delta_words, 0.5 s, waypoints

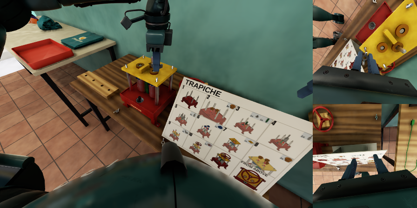R 374 181 187, 11 97 23, 90 0 -44, 50. L 1 215 378, 0 100 1, 12 -1 99, 17. Base. Head 6 48. Camera 532, 0 74 67, 100 0 0

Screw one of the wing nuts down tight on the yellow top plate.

R right 0 L down 12 away 2 tipaway 0 close 17 B500500500 E501500
